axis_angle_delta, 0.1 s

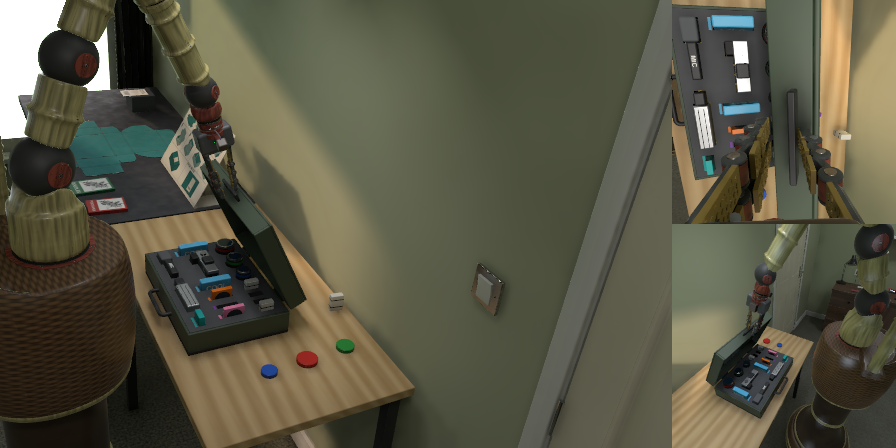R 518 126 369, 26 -2 -97, 96 -11 26, 29. Base. Camera -272 -1371 1209, 54 69 -48, 82 -57 10

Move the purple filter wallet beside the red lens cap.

position: -1.8 0.2 -0.8; rotation: -0.36 -0.93 -0.02 2.2; gripper: 2.9
base: 0.0 0.0 0.0
